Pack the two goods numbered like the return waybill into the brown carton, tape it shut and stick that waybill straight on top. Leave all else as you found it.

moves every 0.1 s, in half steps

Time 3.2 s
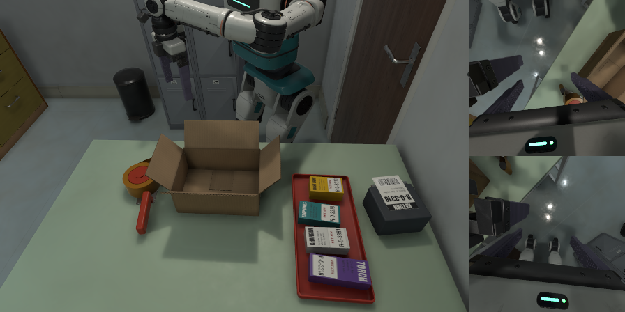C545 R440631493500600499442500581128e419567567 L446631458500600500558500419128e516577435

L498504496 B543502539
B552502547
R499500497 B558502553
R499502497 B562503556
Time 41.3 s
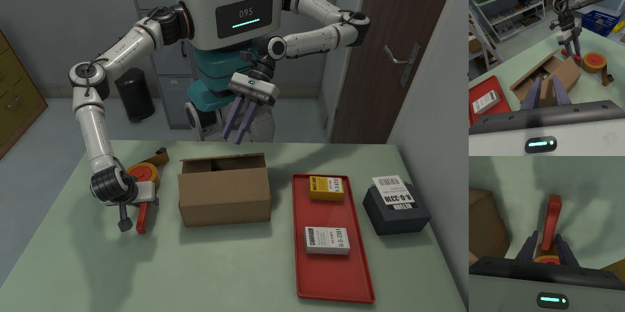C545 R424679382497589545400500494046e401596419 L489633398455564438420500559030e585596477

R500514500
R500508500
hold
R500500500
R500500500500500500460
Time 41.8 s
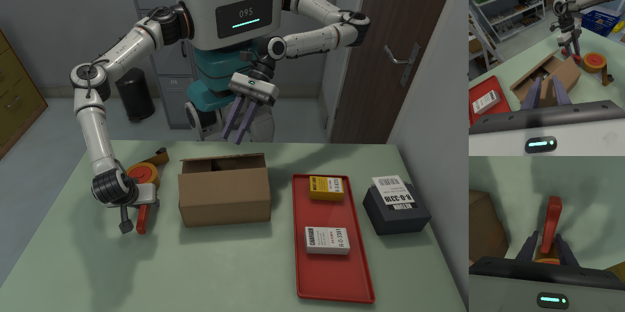C545 R424681382497589545400500494046e401597419 L489633398455564438420500559030e585596477

R500500500500500500460
R500500500500500500460
R500500500500500500464
hold
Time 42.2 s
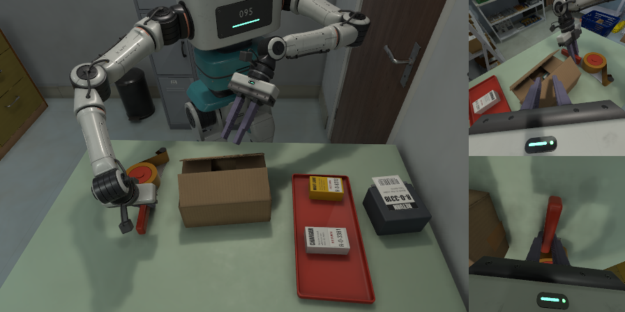C545 R424681382497589545400500494022e401597419 L489633398455564438420500559030e585596477

hold
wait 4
R500468500
R500432500
R500398500
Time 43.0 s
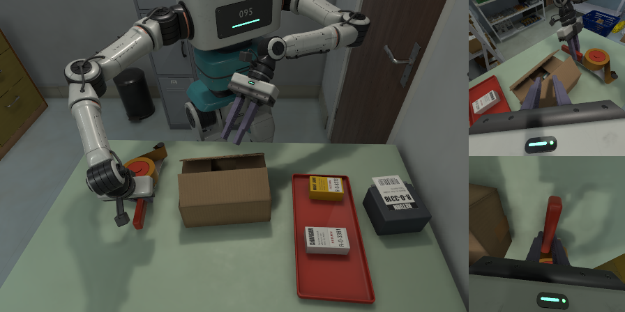C545 R424671382497590544400500493022e399594420 L489633398455564438420500559030e585596477

R500378500
R502370501e495458504
R501372503e499456502
R502386501e507446497
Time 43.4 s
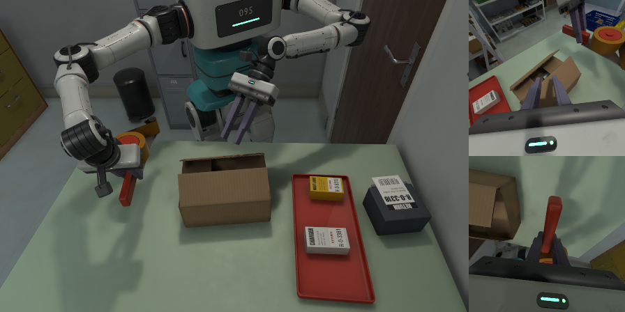C545 R424644382498590544400501494022e396585421 L489633398455564438420500559030e585596478

R502400501e514428497
R500420500e516426501
R497456501e510458502
R500486500e506484502
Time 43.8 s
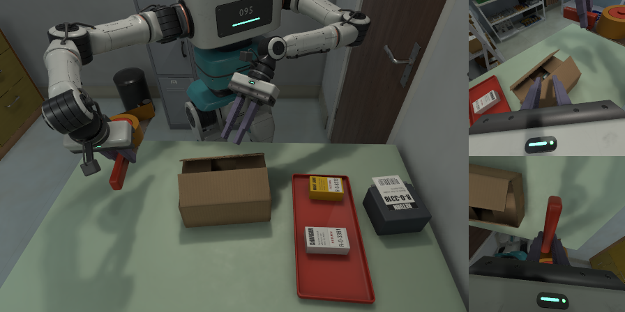C545 R424631382498590545400500494022e398572422 L489633398455564438419500559030e585596478

hold
hold
R502496501503500502500 B497500500
B486500501
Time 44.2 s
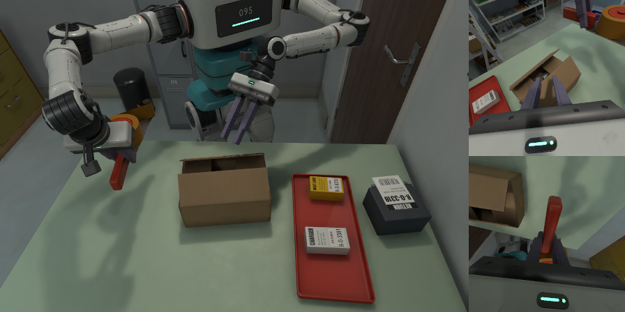C545 R424631383497589545400500494022e398572422 L489633399454564439420500559030e585596478

B471500503
R495496507 B458500505
B452500505
R499496502 B455500505
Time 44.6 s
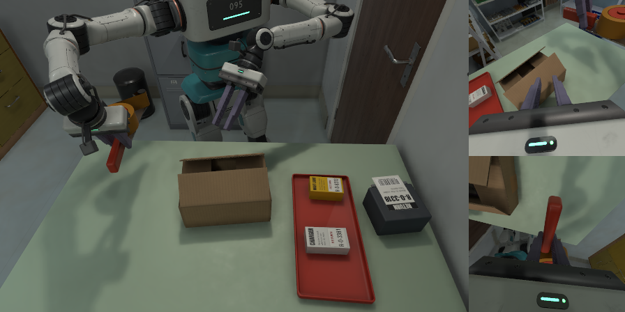C545 R416631398497589545400500492022e392572435 L482633415455564438419500558030e577596493

B466500504
B483500502
R502500497504500501500
hold
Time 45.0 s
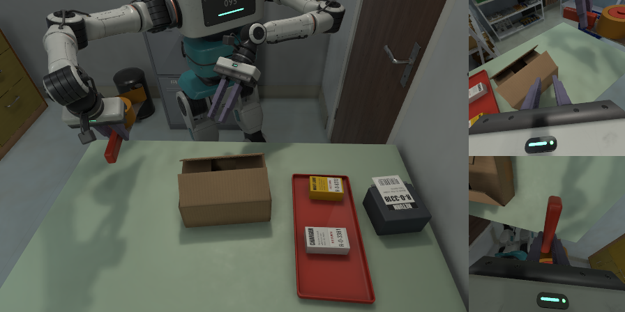C545 R414631403497589545400501492022e388572443 L479633421456564437418500558030e573596502

hold
hold
hold
hold
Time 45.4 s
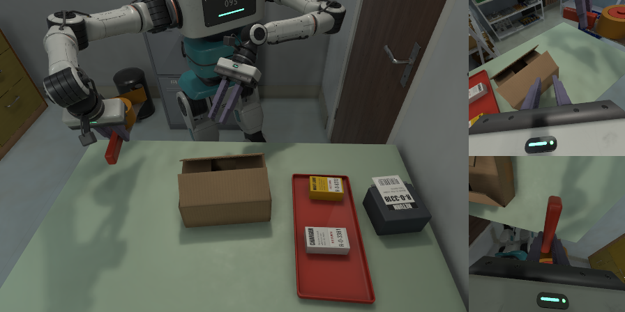C545 R414631403497589545400500492022e388572442 L479633421456564438418500558030e573596502

R504484488473504496500 L526498452500502500540
R507470476444508493500 L551496406500502500540
R513464470435510489500 L560492388500502500540
R516468467438510488500 L560496388500502500540
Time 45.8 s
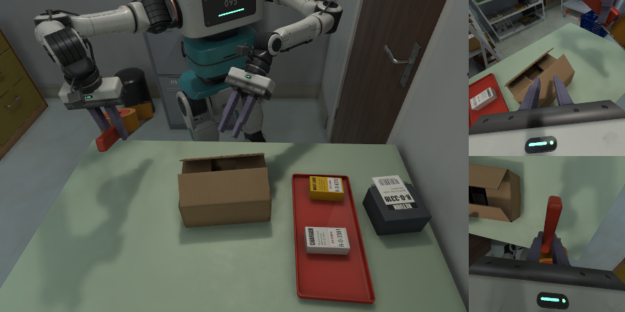C545 R416626398504600505400504497022e374575453 L489633401455565439419500559045e570595500

R516474463439510489500 L559508395498502499540
R517478461438508488500 L550524410498502499540
R520484460436508487500 L530550446497500501540
R520490460437508486500 L511574481497498501525
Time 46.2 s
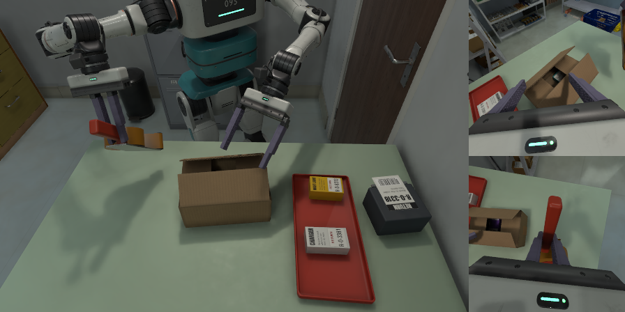C545 R420622388511588455401513500022e362587466 L497641386454564439420499560120e560598496

R521496459437508486500e467568562 L504582498
R520502458437508486500e475566561 L502576501
R520508460441506486500e484556555 L502570501
R521514463448506488500 L502566501
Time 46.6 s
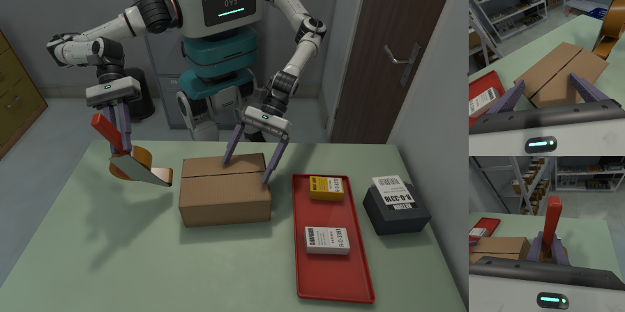C545 R424623379515555418403523497022e357601479 L497653385454563437420500560120e558606497

R517510475464502489500 L502552504
R508506491486498495500 L505538506
R501504496 L507538505
hold
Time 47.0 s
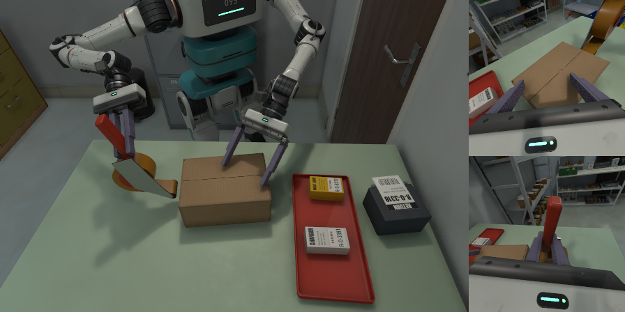C545 R426623378517545412404526494022e356604483 L497654385453561436420500560120e558608497

hold
R511506498
R530512499e504472473
R539514500e508464464
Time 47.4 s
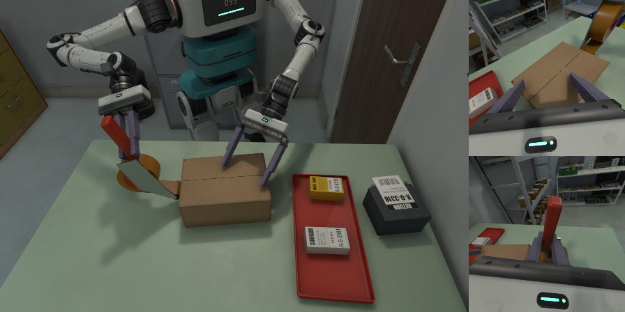C545 R430625378517545412403526495022e356601480 L497654385453561436420500560120e558609497

R536512501e508468467
R524498500e505476479
R518480498
R511468498
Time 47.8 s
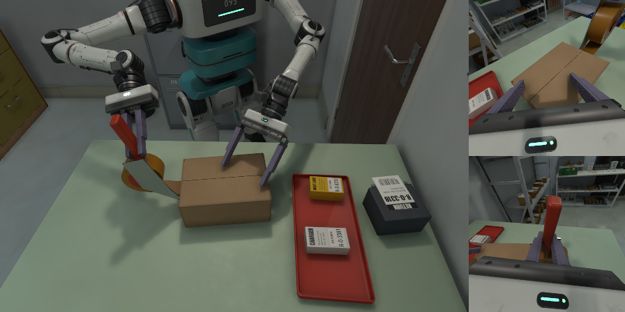C545 R433624378514546412402521495022e358595474 L497654385453561436420500560120e558609497

R508462498500500490500
R508462498
R509462497
R505460496
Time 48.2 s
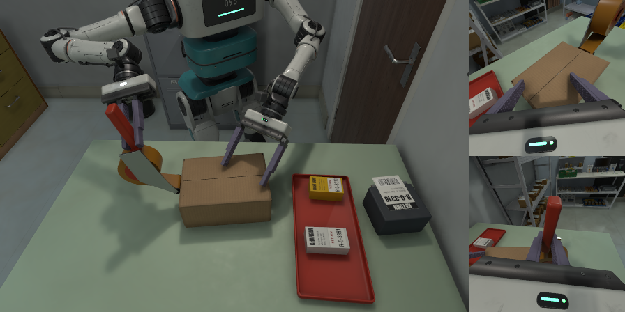C545 R433616378514546412402521495022e358594473 L497654385453561436420500560120e558609497

R499458497
R508466498
R521482498
R521500495
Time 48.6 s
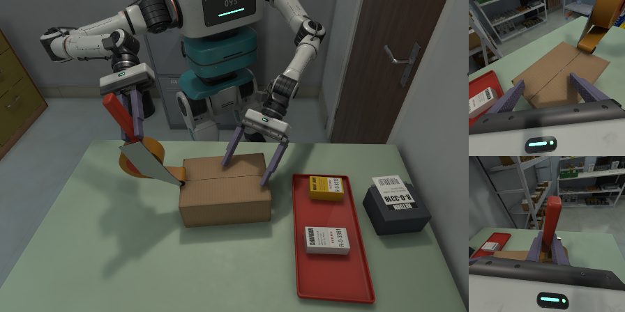C545 R435610378516545412404526495022e359594472 L497654385453561436420500560120e558609497

R515514496
R524514500499500504500 L507520507
R550508501500500514500 L505496511509502494460
R565506501502500521500 L499484526502498497460
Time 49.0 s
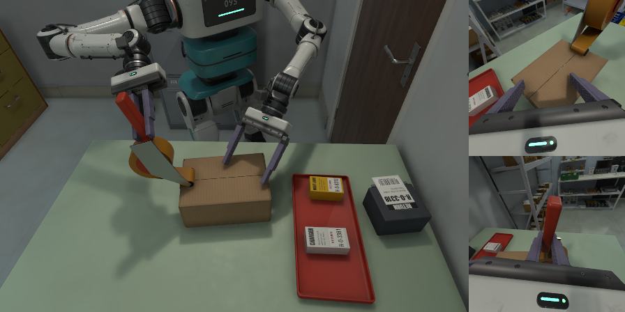C545 R444610378515544411403523495022e362589466 L497653387454564438420500560120e559608497

R565506504501500523500 L484482555494494501460
R561506506501500523500e561436433 L474490572489490505460
R565508504501500523500e576432433 L466498549486488510460
R571508503500500524500e589434435 L461504521484486513460
